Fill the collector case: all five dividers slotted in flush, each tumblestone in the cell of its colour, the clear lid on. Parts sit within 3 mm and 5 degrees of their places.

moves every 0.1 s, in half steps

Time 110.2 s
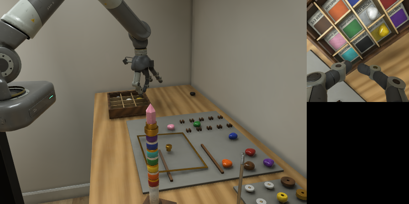C520 R480592555501600502550497586011t500475676i530626656m500509671r470626655e428466492

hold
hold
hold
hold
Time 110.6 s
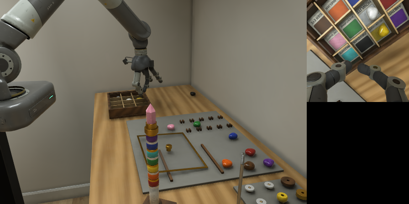C520 R480592555501600502550497586011t500475676i530626656m500509671r470626655e428466492

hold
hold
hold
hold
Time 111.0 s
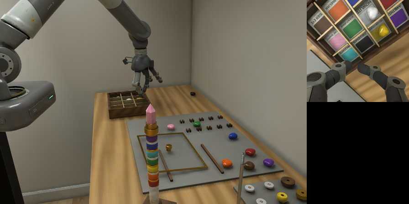C520 R480592555501600502550497586011t500475676i530626656m500509671r470626655e428466492

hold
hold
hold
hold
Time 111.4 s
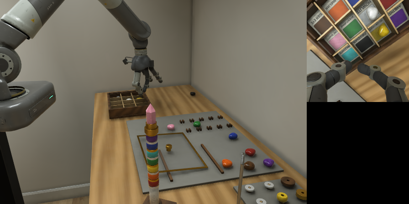C520 R480592555501600502550497586011t500475676i530626656m500509671r470626655e428466492

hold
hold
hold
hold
